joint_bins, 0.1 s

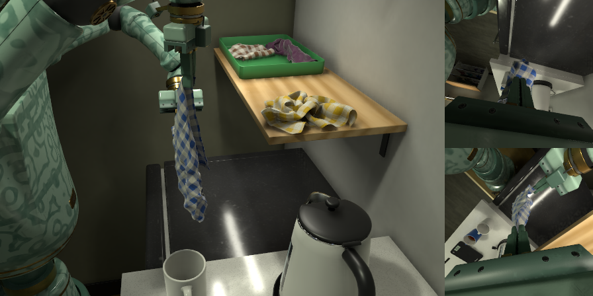R joints 137 10 -113 83 -76 102 -118, 435 -21 426, -2 2 -100, 54 84 1, 2. L joints 112 44 -119 111 141 -47 -37, 425 81 243, -5 -64 -77, 100 -4 -3, 2. Torso joints 403. Base. Camera 348 -768 679, 18 86 -48, 98 -21 -1

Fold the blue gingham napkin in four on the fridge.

127 126 126 127 129 129 139 10 131 128 131 126 129 110 139 0 130 128 128 128
